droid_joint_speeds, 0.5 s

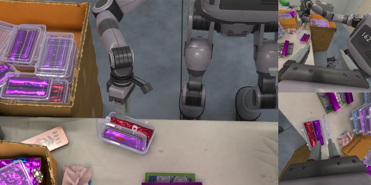R joints 59 56 -40 87 -116 94 -54, 536 -418 184, 32 -1 -95, 90 -30 31, 26. L joints 70 24 -39 86 -62 89 -44, 435 37 360, -30 -85 -43, -95 31 4, 94. Torso joints 301. Camera 1276 -286 1448, -54 -6 -84, -6 100 -3

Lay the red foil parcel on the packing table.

[-0.50, 0.34, 0.35, 0.01, 0.84, -0.27, -0.24, 0.65, 0.00, 0.00, 0.00, 0.00, 0.00, 0.00, 0.00, 0.00, 0.000]
